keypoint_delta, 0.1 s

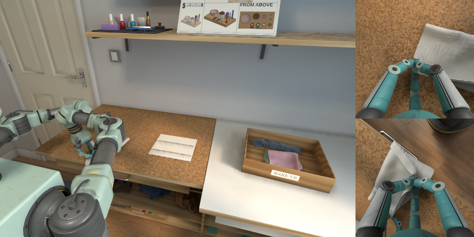R -433 637 792, 26 97 4, -95 25 19, 0, tips 0 -10 145, 5 3 143, -6 5 144. L -386 641 992, 56 81 16, 42 -11 -90, 0, tips 0 4 147, 5 -5 149, -8 -4 148. Base. Camera 666, 0 47 88, 100 -1 0

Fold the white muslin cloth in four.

R500500500521495496479506504t500488501i514508502m487506502 L500500500504498489494501510t500513499i510497497m493496497 B500500500
